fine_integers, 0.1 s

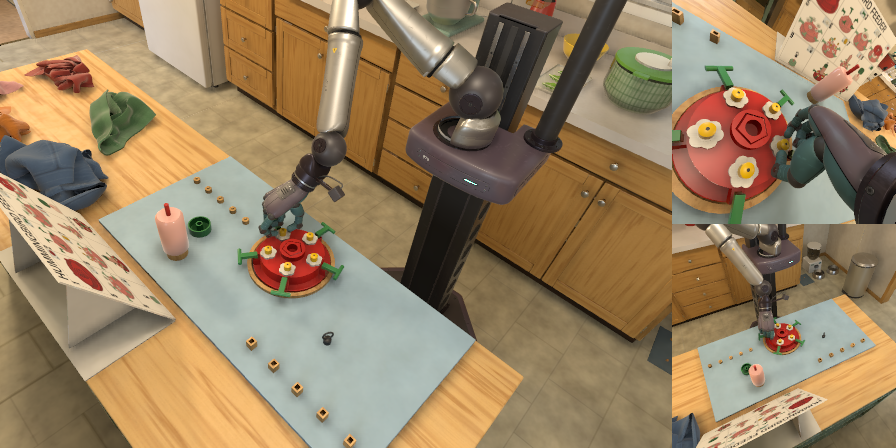R 459 -203 57, 0 0 -100, 92 -40 0, 12, tips 18 28 106, 18 65 108, 6 44 71, -10 41 63, -22 39 56. Base. Camera 987 322 843, -58 -41 -71, -64 76 9
45894,-20277,5721,-26228,-17264,-38,1165,1775,2797,10612,1791,6542,10753,623,4383,7148,-992,4062,6283,-2161,3944,5583,0,0,0

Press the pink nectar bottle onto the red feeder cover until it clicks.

45771,-20200,7184,-26226,-17269,-41,1179,1770,2816,10607,1796,6466,10747,624,4385,7300,-982,4025,6438,-2159,3973,5751,-1,1,0
